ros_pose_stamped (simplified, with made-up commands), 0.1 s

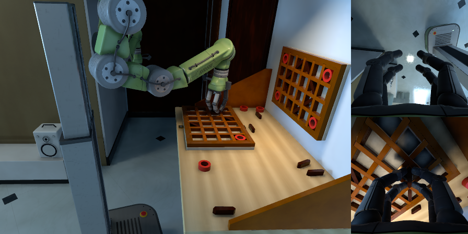R 467 -98 53, -3 4 -100, 87 50 0, 7, tips 18 -11 146, 18 12 146, -18 11 146, -18 -12 146. L 205 481 58, 1 0 -100, -18 -98 0, 30, tips 18 23 147, 18 -23 147, -18 -23 147, -18 23 147. Base. Camera 20 -927 445, 27 86 -43, 96 -29 1
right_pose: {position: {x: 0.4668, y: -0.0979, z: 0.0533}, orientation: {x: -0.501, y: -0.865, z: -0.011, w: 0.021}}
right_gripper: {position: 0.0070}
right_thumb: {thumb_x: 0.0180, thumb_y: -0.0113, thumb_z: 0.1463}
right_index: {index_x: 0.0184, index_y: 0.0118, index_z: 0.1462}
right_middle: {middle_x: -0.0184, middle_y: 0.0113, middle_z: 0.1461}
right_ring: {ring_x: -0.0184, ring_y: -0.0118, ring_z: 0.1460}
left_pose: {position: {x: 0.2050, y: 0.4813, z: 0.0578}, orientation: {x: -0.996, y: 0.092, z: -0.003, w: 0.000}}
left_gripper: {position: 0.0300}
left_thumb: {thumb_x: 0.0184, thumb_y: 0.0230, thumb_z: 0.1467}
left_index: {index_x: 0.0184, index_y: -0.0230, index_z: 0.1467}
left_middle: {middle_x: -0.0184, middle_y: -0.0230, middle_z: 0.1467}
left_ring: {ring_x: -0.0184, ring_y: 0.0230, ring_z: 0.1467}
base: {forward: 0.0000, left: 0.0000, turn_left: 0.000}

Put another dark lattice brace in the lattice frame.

right_pose: {position: {x: 0.4659, y: -0.0983, z: 0.0498}, orientation: {x: -0.492, y: -0.870, z: -0.010, w: 0.022}}
right_gripper: {position: 0.0000}
right_thumb: {thumb_x: 0.0180, thumb_y: -0.0026, thumb_z: 0.1425}
right_index: {index_x: 0.0184, index_y: -0.0008, index_z: 0.1406}
right_middle: {middle_x: -0.0184, middle_y: -0.0006, middle_z: 0.1405}
right_ring: {ring_x: -0.0184, ring_y: 0.0003, ring_z: 0.1404}
left_pose: {position: {x: 0.2047, y: 0.4815, z: 0.0578}, orientation: {x: -0.996, y: 0.092, z: -0.003, w: 0.001}}
left_gripper: {position: 0.0298}
left_thumb: {thumb_x: 0.0184, thumb_y: 0.0227, thumb_z: 0.1469}
left_index: {index_x: 0.0184, index_y: -0.0226, index_z: 0.1469}
left_middle: {middle_x: -0.0184, middle_y: -0.0226, middle_z: 0.1469}
left_ring: {ring_x: -0.0184, ring_y: 0.0226, ring_z: 0.1469}
base: {forward: 0.0000, left: 0.0001, turn_left: 0.000}
